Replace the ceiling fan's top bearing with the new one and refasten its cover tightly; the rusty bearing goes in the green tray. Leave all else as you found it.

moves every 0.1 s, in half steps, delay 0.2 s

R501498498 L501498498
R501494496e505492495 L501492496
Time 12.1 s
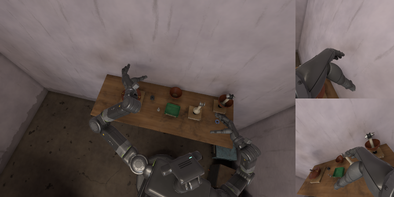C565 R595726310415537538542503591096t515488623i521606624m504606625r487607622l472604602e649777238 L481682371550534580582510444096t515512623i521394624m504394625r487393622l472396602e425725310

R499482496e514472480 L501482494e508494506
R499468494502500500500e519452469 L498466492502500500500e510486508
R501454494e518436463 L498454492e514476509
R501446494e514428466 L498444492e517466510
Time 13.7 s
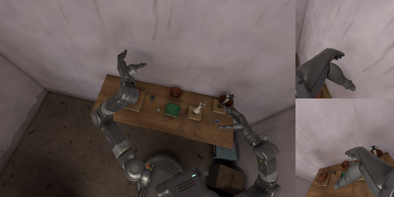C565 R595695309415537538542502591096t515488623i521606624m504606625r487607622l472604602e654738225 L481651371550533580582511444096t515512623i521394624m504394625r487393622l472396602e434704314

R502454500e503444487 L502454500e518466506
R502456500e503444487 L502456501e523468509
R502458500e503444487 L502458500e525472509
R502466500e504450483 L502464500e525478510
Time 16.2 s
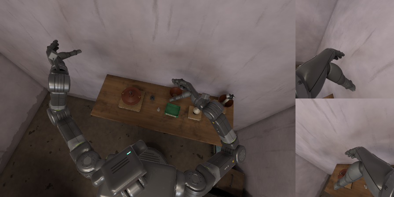C565 R525682344408537515518503598096t515488623i521606624m504606625r487607622l472604602e606717270 L399638375528534590594510466096t515512623i521394624m504394625r487393622l472396602e376695313

B503535526
B503526519
B502515511
hold
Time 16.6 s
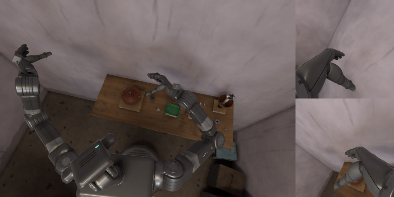C565 R496681351408537507508502600096t515488623i521606624m504606625r487607622l472604602e584717286 L368638371520534592596510475096t515512623i521394624m504394625r487393622l472396602e351694307

hold
L507494496
hold
hold
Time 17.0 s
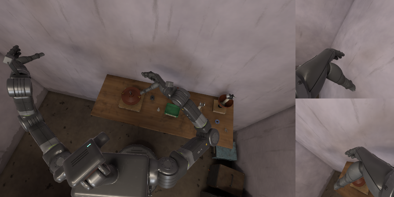C565 R491681353407537505507502600096t515488623i521606624m504606625r487607622l472604602e580717288 L363638370518534592597510477096t515512623i521394624m504394625r487393622l472396602e346694306

hold
hold
hold
hold
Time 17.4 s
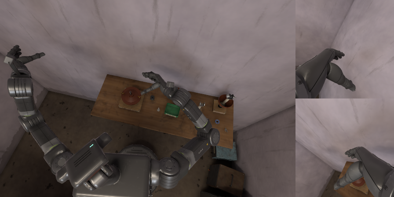C565 R491681353407537505506503600096t515488623i521606624m504606625r487607622l472604602e580717289 L362637370518534592597510477096t515512623i521394624m504394625r487393622l472396602e346695305

hold
Li499500500m500504500
Li498500500m500524497r500516501l500505502
Li496500500m501550480r500543492l502529507
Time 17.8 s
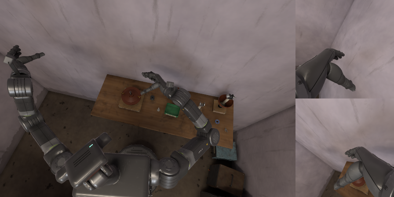C565 R491681353407537505506502600096t515488623i521606624m504606625r487607622l472604602e580717289 L363637370518534592597510477096t515512623i521394624m504394625r487393622l472396602e346695306

Li495500500m502553456r502561465l506557491
Lm502532458r503546448l507557463
Lm501511476l504530455
Lr501503482l500506469
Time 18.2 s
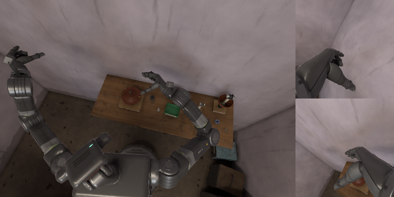C565 R491681353407537505506502600096t515488623i521606624m504606625r487607622l472604602e580717289 L362637370518534592597510477077t515512623i517394624m505446602r488441610l474431608e346695306

Lm500501495l500500491
Lr500499496l501500496
Ri499500500m500496500
Ri497500500m500476497r500484501l500495502 Lr500500498
